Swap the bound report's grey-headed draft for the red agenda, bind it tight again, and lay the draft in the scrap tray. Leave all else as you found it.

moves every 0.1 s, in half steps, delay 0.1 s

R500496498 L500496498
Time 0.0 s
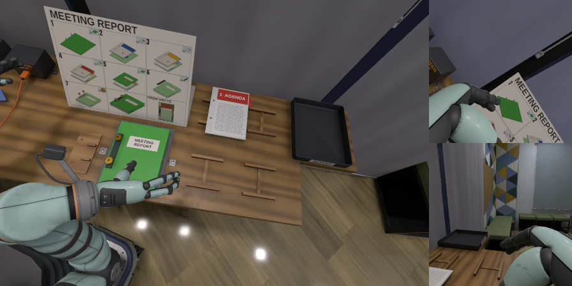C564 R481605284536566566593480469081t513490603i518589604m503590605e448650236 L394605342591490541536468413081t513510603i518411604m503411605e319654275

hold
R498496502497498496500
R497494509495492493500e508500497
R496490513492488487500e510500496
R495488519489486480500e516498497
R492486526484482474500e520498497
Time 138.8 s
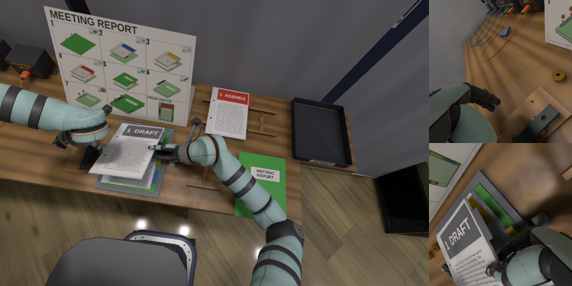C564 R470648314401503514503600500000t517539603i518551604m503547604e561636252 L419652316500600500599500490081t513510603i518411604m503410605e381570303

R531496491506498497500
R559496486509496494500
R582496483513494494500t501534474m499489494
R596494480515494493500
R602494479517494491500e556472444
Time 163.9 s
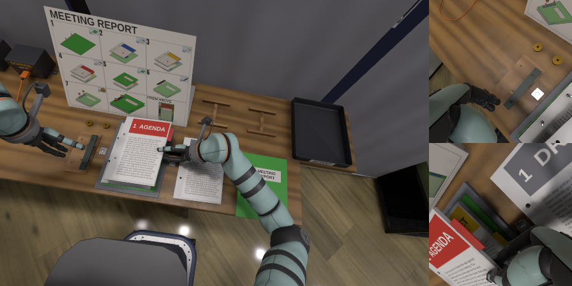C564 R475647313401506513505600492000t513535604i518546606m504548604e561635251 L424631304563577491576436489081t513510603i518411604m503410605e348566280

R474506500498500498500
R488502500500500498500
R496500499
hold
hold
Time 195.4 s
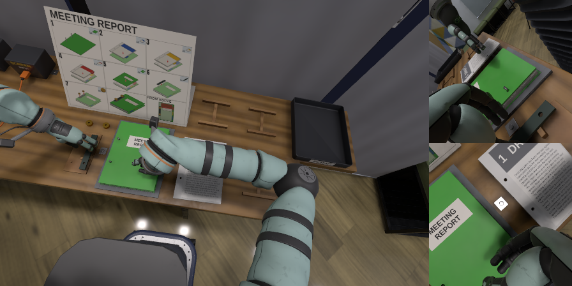C564 R465643299419558512557582492015t513526604i518553605m503553605e556603278 L419654316500600501401500514031t513483605i518439605m503438605e343597274

L501516496t500495499i500503500
L502518498500498500500t500501500i500499500
L502520498500496500500
L504520497i500499500
L504516497500498500500
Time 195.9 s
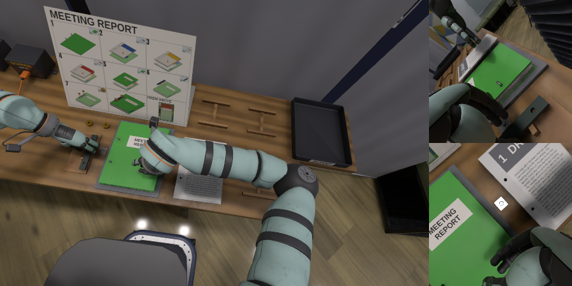C564 R465643299419558512557582492015t513526604i518553605m503553605e556603278 L419660316500600500401500511028t513481604i518440605m503440605e343600273

L502510498500498502500
L502504498500498502500
L502500498
hold
hold
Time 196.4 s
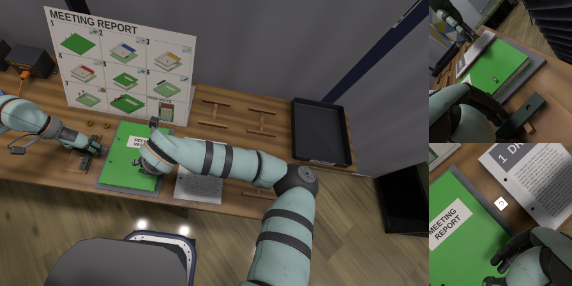C564 R465643299419558512557582492015t513526604i518553605m503553605e556603278 L419662316500600500400500510028t513481604i518440605m503440605e344602273

Lt500498500i500502500m500503500
Lt500496500i500504500m500505500
Lt500496500i500504500m500505500
Lt500496500i500504500m500505500
Lt500497500i500504500m500505500
Lt500497500i500504500m500505500
Lt500497500i500504500m500505500
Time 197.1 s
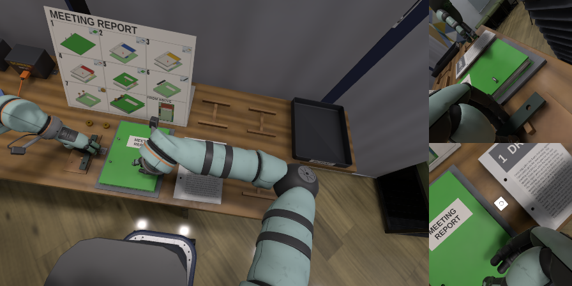C564 R465643299419558512557582492015t513526604i518553605m503553605e556603278 L419662316500600500400500510018t513476604i518445605m503447605e344602273

Lt500501500i500504500m500500499
Lt500499500i500501500m500501499
Lt500492498i500504499m500503499
Lt501484495i500507497m500506498
Lt502480493i499511496m501507497
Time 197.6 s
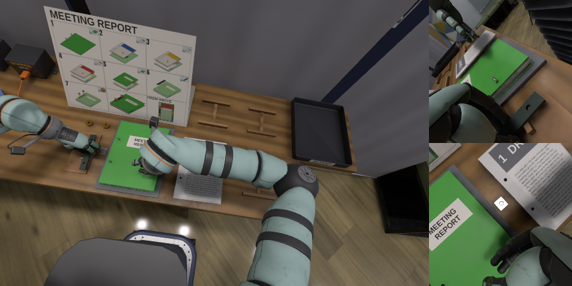C564 R465643299419558512557582492015t513526604i518553605m503553605e556603278 L419662316500600500400500510015t513476605i518448605m503449605e344602273

Lm501507497
Lt501482494m501508497
Li500511496
hold
hold
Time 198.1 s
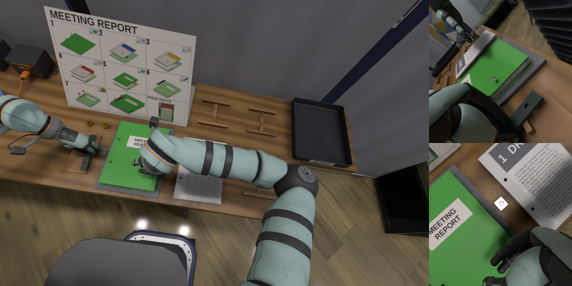C564 R465643299419558512557582492015t513526604i518553605m503553605e556603278 L419662316500600500400500510013t514475604i517449605m504450605e344602273

L502492498
L502484498
L502476498
L504468499
L516466499
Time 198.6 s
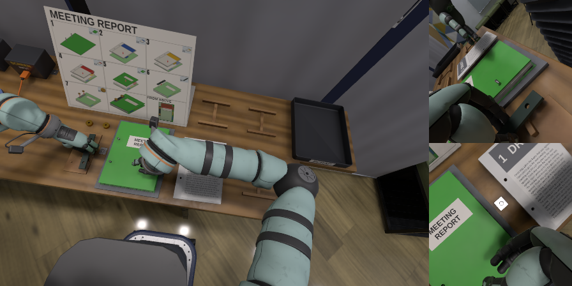C564 R465643299419558512557582492015t513526604i518553605m503553605e556603278 L419659315500600500400500510013t513475604i518449605m504450605e343599273

L528472499
L543480501500502500500
L553486502
L555492501500502500500
L551498502
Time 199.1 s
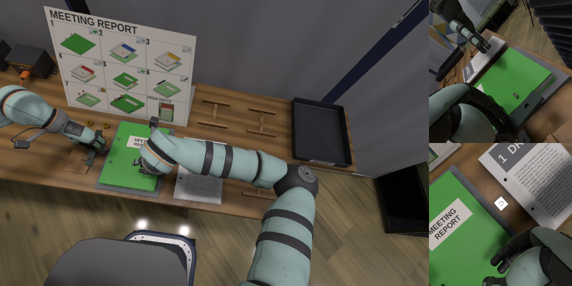C564 R465643299419558512557582492015t513526604i518553605m503553605e556603278 L428654316500600500401500510013t513475604i518449605m504450605e348600278

L543502501
L534504498
L524502498
L516500499
hold
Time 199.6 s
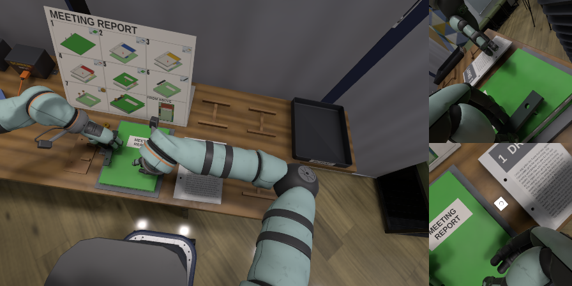C564 R465643299419558512557582492015t513526604i518553605m503553605e556603278 L439655317499600500401499511013t513475604i518449605m504450605e355604284

hold
hold
L502498498500502500500
L502498498500506500500
L501498496502506500500
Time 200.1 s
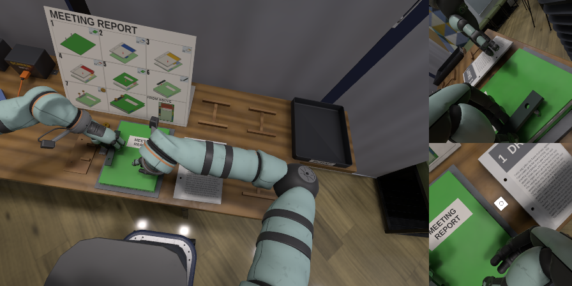C564 R465643299419558512557582492015t513526604i518553605m503553605e556603278 L440655317500600500401500512013t513475604i518449605m504450605e355604285

L501500496502506500500
L500500498500508500500
L500498498500508500500
L502498498502506500500
L502500498502504500500
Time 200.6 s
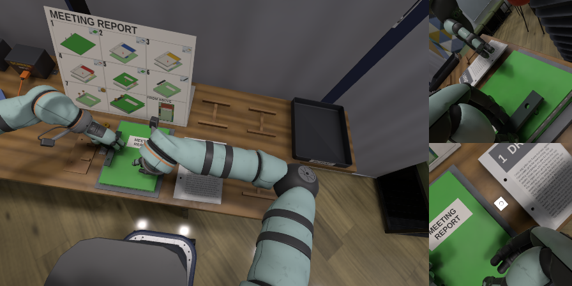C564 R465643299419558512557582492015t513526604i518553605m503553605e556603278 L440656317500600501402500520013t513475604i518449605m504450605e356604285

L502498498500502500500
hold
Lm500509496
hold
hold
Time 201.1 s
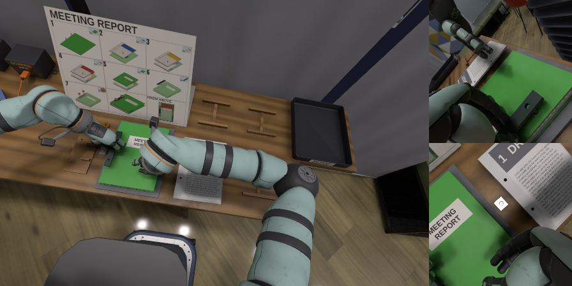C564 R465643299419558512557582492015t513526604i518553605m503553605e556603278 L440656317500600501402500520013t513475604i518449605m504450605e356604285

L499498496
hold
L500502498
L500504498
L502504498
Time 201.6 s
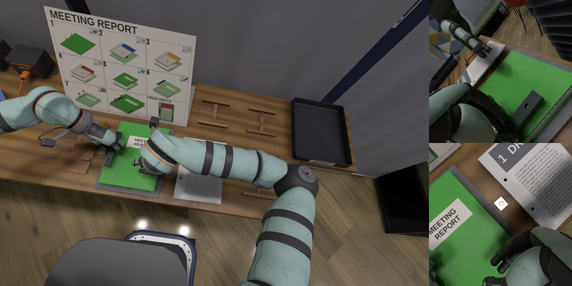C564 R465643299419558512557582492015t513526604i518553605m503553605e556603278 L440657317500600501402500520013t513475604i518449605m504450605e356604285

L502506498
L500504498
L500502498
hold
hold
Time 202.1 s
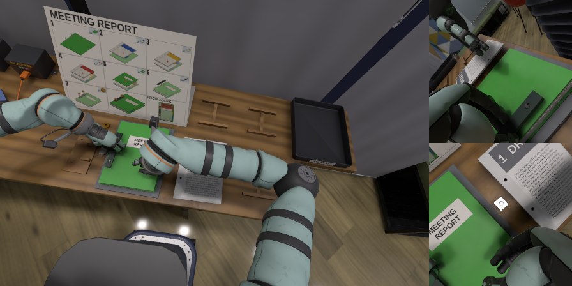C564 R465643299419558512557582492015t513526604i518553605m503553605e556603278 L440658317500600501402500520013t513475604i518449605m504450605e356605285

hold
Lt500491497i500505498m500504498
Lt499500500i500501500m500501500
L502494498500496500500t500501500i500499500m500499500
L502490498500494500500t500501500i500498500m500498500
L500478498t500501500i500497500m500497500
